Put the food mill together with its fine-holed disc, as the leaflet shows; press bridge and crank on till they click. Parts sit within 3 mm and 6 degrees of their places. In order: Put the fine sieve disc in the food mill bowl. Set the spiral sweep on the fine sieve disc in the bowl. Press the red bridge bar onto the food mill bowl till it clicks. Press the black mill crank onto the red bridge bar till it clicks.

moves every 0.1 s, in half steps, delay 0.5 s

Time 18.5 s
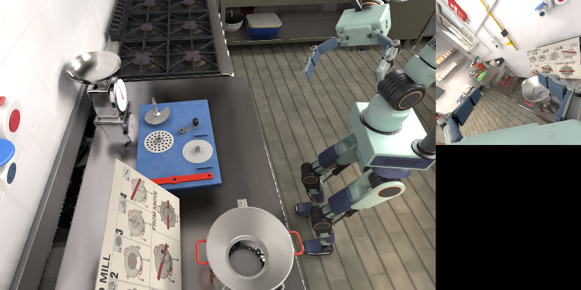C550 R568588367451530418429540558137e689563437

hold
B503498502
B512492508
B523485515
B534478522
B542473528
B547470531
B549469532
B547470531
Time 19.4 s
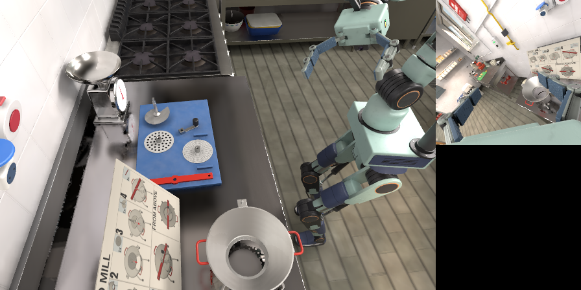C550 R567588367452530418428540557138e687563439

B542473528
B534478523
B525484517
B514491510
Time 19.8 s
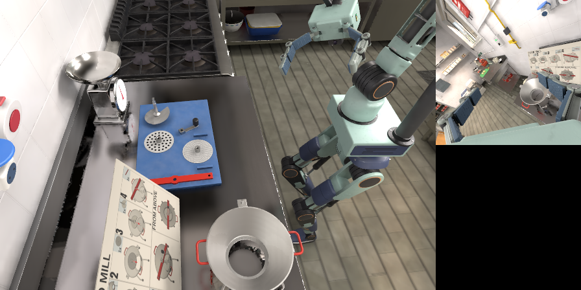C550 R556588371458530414424540551138e670563452

hold
hold
hold
hold
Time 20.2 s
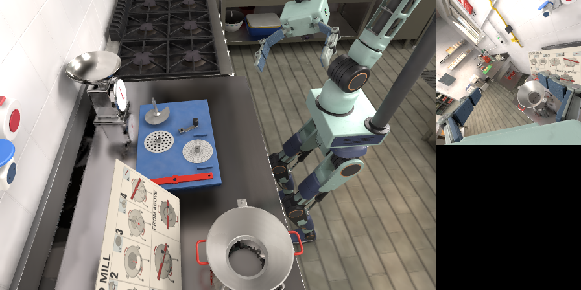C550 R542588376467530411420541544138e651563465

hold
hold
R488522508504502499460
R476546519509506496460
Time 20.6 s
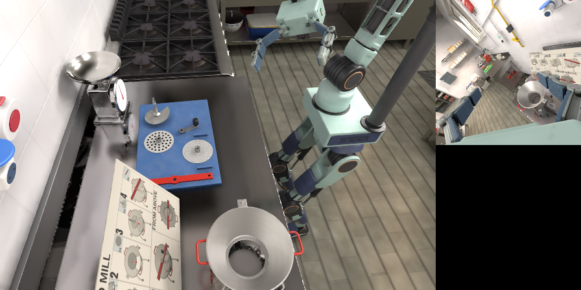C550 R542588376468530410419540543138e647563468

R463568528514510493460
R458584534519510492460
R455592536520512491460
R451596539520512491460
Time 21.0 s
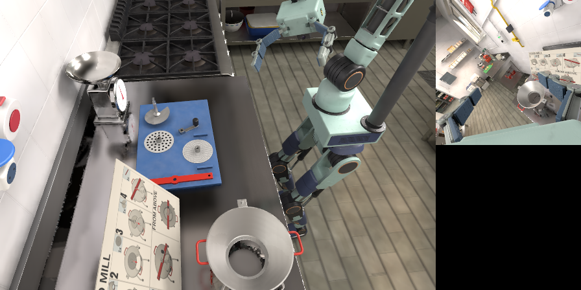C550 R541588376467531411419540543138e647563468

R453594537522512492461
R453594537522514492500
R454596539522514492500
R452594540520512491500
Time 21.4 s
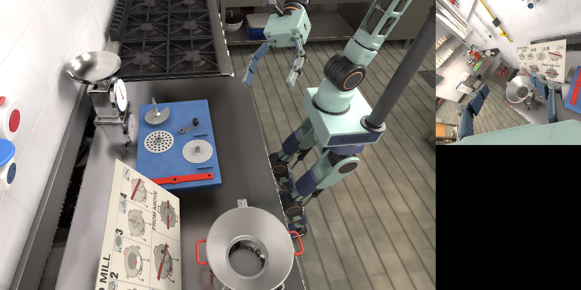C550 R533604382463543417425539553097e643561465

R452596540520512491500
R451594539522514492500
R453592537522514492500
R453592537522512492500
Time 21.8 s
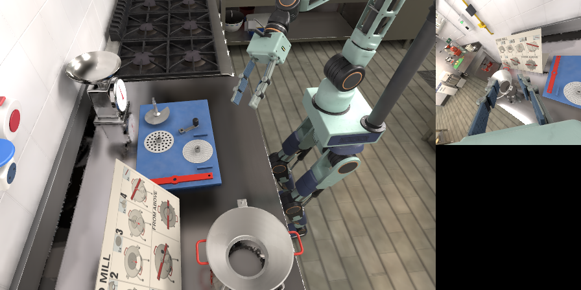C550 R523625390459557428432534565051e634559461

R453594537522512492500
R454596539520514491500
R456592538520514491500
R454592539522512492500
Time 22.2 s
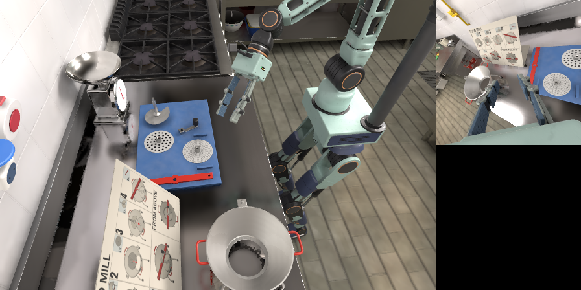C550 R512646399457569442441527576051e620558457

R453592537522512492500
R454594539522514492500
R456590538520512494500
R459584536518510495500
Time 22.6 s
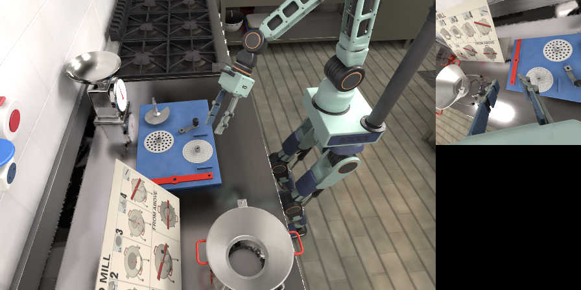C550 R503664406458579455449520584051e603559453

R468564527514510495500
R478542518510508498500
R490520510506504498500
hold
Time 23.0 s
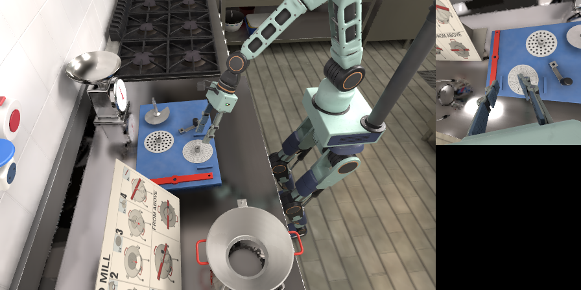C550 R491687416460588475459508591051e585565447

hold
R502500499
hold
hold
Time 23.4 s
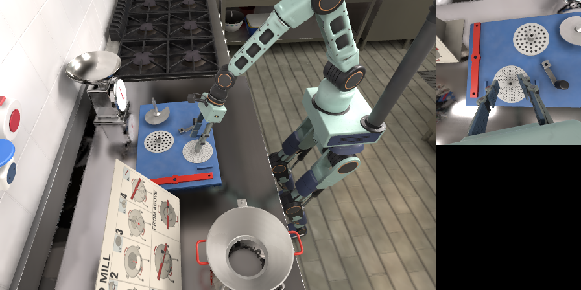C550 R485699421462591485465500594051e573573438

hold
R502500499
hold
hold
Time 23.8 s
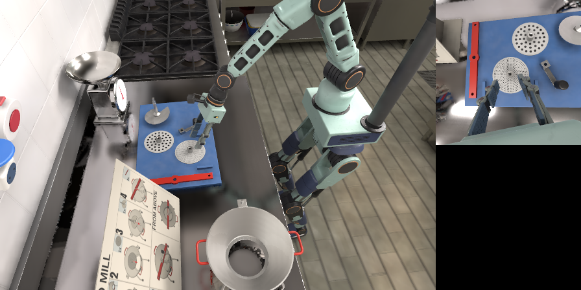C550 R485700421462592486465500594051e572573437

hold
R479510498
R461522496
R461538496
R473546497
R487540499
R496530501
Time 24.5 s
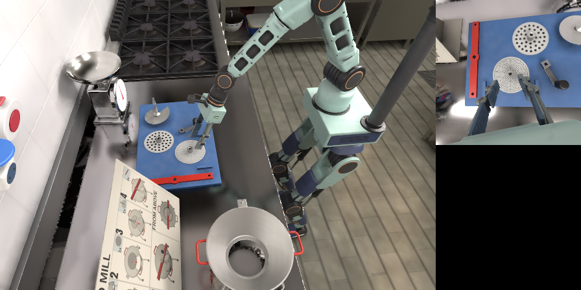C550 R485700421462591486465500594051e573573437

R500516500
hold
hold
R500500500501500502460
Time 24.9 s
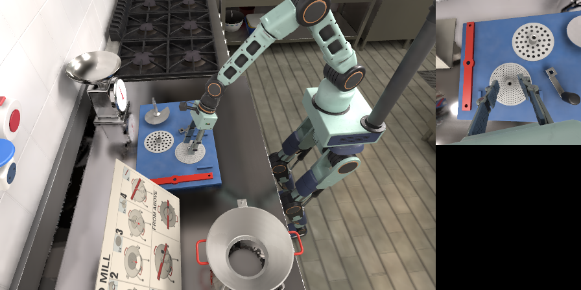C550 R477708420463592486465500594051e564579436

R500500500501500502460
R502500499500500500460
R500500500500500500460
R500500500500500500471
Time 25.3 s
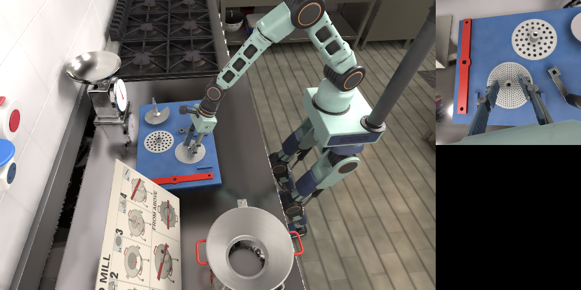C550 R477711420462591486465500594051e561581437

hold
hold
hold
R500496500
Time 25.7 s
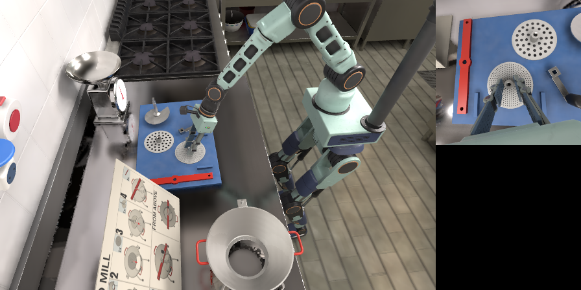C550 R477711420462591486465500594022e562581436

R500482500
R500468500
R500464500
R498468501
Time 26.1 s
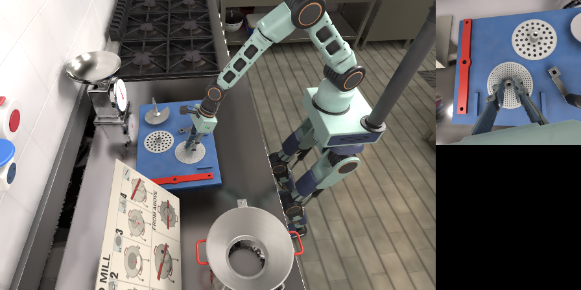C550 R477711420462591486465500594020e562581436

R500482500
hold
hold
hold
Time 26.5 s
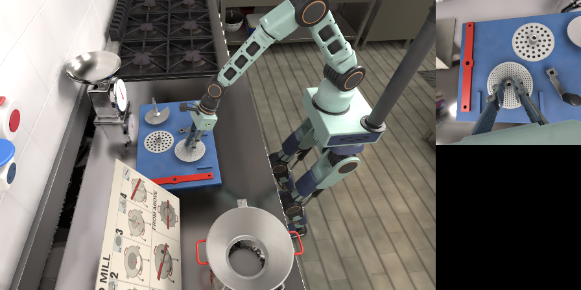C550 R477707420462591486465500594020e564580436

R509486482500496500500
R517472461500494500500
R527458440500492500500
R532450427500490500500
R536444422500488500500
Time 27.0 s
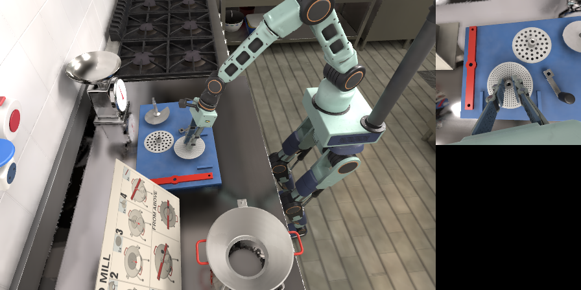C550 R477704420462591486465499594020e566578435

R536444419500488500500
R537442416500488500500
R537444416499488498500
R537442416499488498500
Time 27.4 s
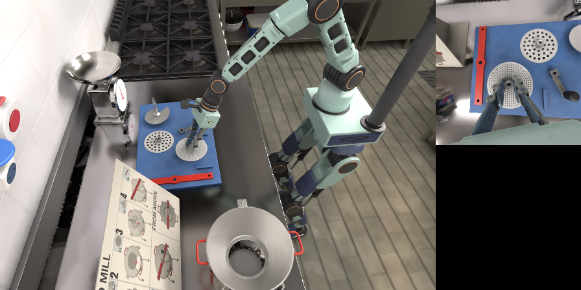C550 R481698412462591484461500592020e571575432

R536446419500488500500
R537448413498488501500
R541456411498488501500e536498475
R541462408500488500500e535504463
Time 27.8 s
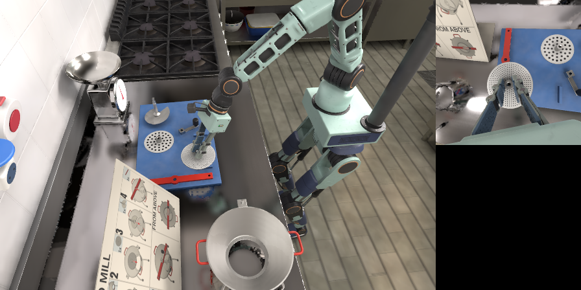C550 R489686395464591481453499588020e583571427

R543470407500486500500e532510458
R542478405500486500500e530514455
R542484405498488501500e526516457
R543492404498488501500e524520454
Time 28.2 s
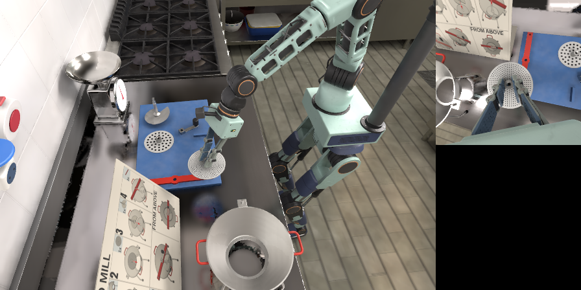C550 R497674377466591478445500584020e591569424

R543498404500486500500e523526452
R543500404500486500500e515526455
R544504402497488499500e512528458
R544520406497488499500e515536451
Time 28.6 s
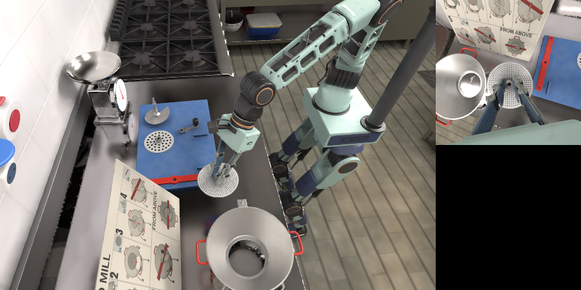C550 R506667356468591475437500578020e599570415

R540540414500486500500e512542448
R533556428500488500500
R523562445498492501500
R513556469
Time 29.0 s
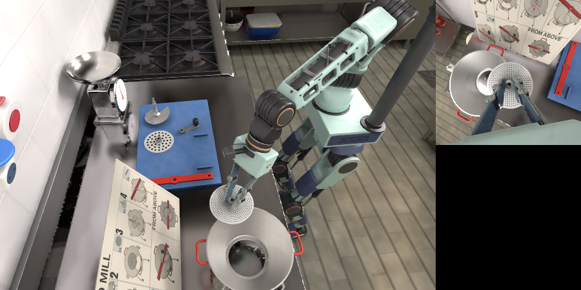C550 R516666336471591472430499572020e603576405

R506544488498498501500
R502522499
hold
hold
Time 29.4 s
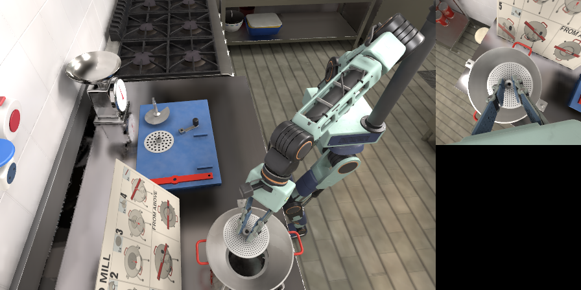C550 R525674317474592470424500565020e606584394

hold
hold
hold
hold
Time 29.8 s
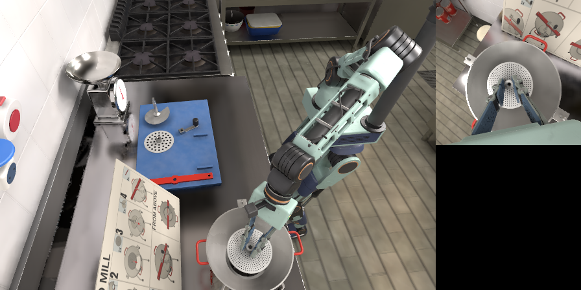C550 R527684312474591468423500563020e605588390

R498498501
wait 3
R501520502
R501542504
R501560504502500499500
R501560502
R501550502
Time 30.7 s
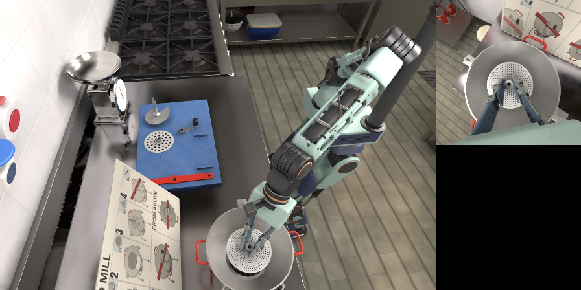C550 R526684313474591468423500563020e605588390

R501534502
R500522500
R500518500
R500512500
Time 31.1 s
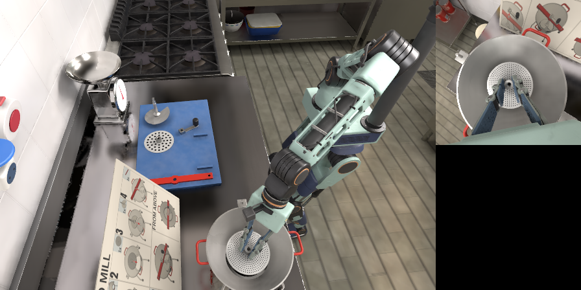C550 R526692313474591469423500563020e603591388

hold
hold
R501502502500500500527
hold
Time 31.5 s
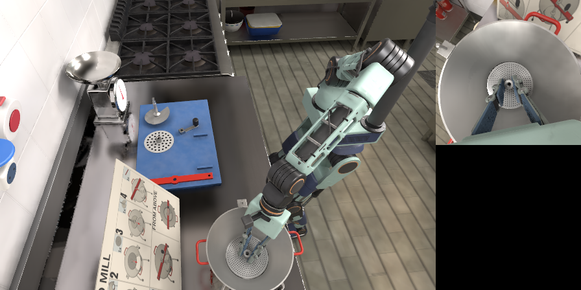C550 R526700313474591469423500563020e602594386

hold
hold
hold
hold
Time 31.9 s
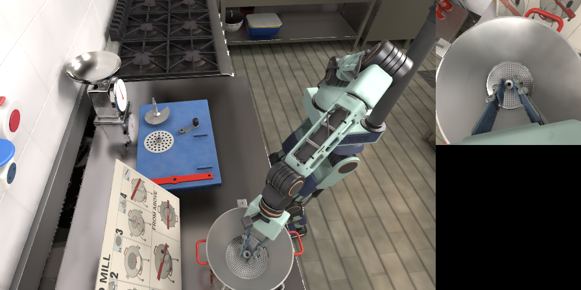C550 R526702313474591469423500563020e601595386

R499490498
R501474497
R502452499
R500430500
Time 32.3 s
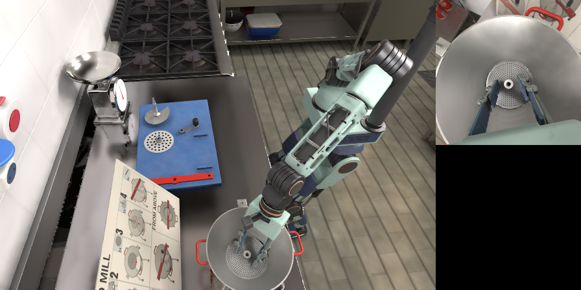C550 R526702313474591469423500563048e601595386

R498422501
R500424500
R500436500
R500454500
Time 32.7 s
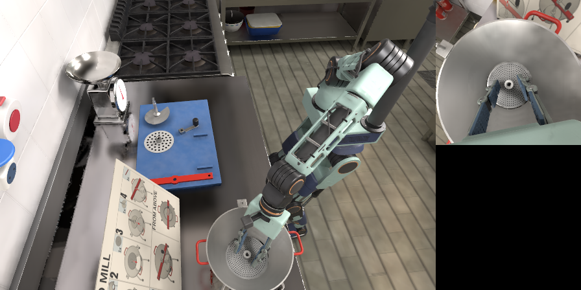C550 R526700313474591469423500563048e602594387

R499472498
hold
hold
hold
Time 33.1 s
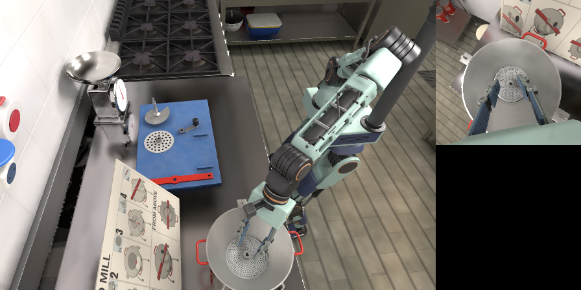C550 R526684313474591469423500563048e605588391

hold
hold
R500502500
hold
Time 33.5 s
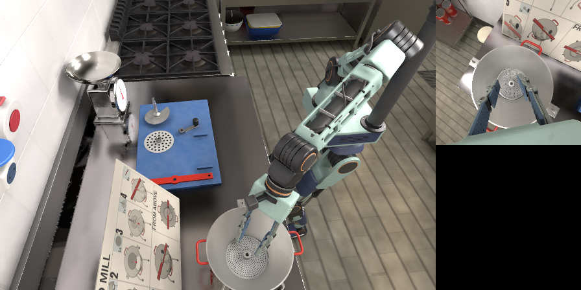C550 R526677313474591469423500563048e606586392

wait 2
R490498521498500504497
R477496545495502506500
R464494571490506507500
R456494587490506510500
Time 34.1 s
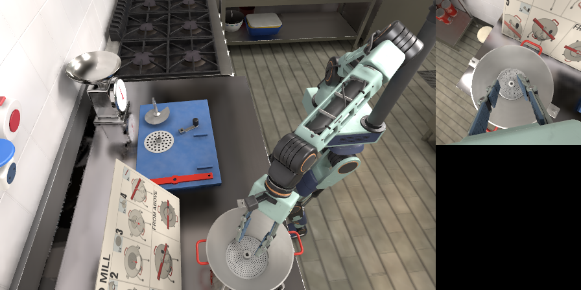C550 R526677313474591469423500563048e605586392

R451492597490508510500
R451492597490508510500
R451494597490508510500
R451496597491508508500
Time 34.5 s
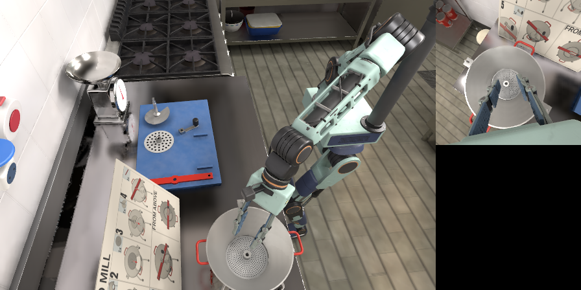C550 R523677319471590466423499564045e606583395

R449496599493508507500
R449496599495508506500
R452498596495506506500
R452500599496506505500
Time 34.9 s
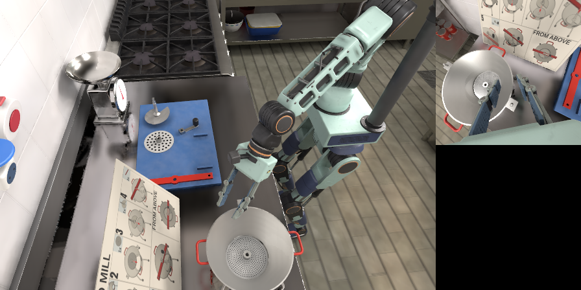C550 R513675340462584461427499568045e602574408

R450500600496508505500
R449500599497508502500
R452502599498508501500
R451502597499506503500
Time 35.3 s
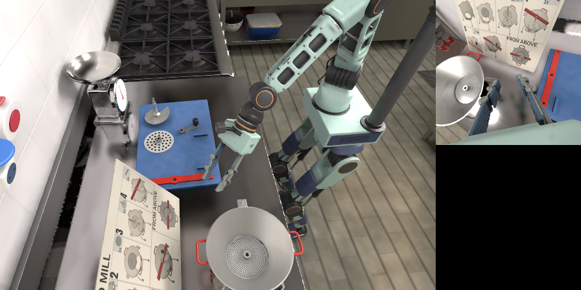C550 R502674361455579458431499573045e596568423

R452504596501506502500
R452504599500508500500
R452504596498508501500
R452502599498508501500
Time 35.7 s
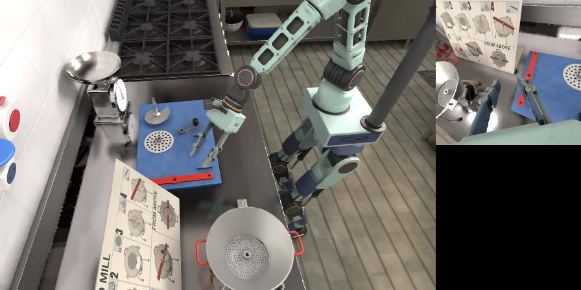C550 R491674383451576458435500576045e589565436

R452502599500508500500e473510514
R451502597501508502500e469514512
R451504597499508503500
R452502599499508503500
